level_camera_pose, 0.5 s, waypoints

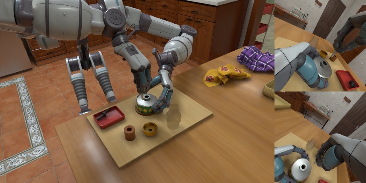R -14 417 632, 4 100 -5, 54 -7 -84, 0, tips 21 47 153, 34 68 155, 8 67 153. L 12 522 676, -73 47 -49, -55 1 83, 84, tips 22 -7 153, 30 -111 155, 6 -111 154. Base. Camera 1388, -4 57 82, 100 7 0
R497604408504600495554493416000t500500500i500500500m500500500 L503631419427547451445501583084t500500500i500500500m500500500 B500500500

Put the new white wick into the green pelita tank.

R501606418505600495554494416000t501506498i499495499m500498500 L503631419427548451445501583069t499483499i498511501m500507499
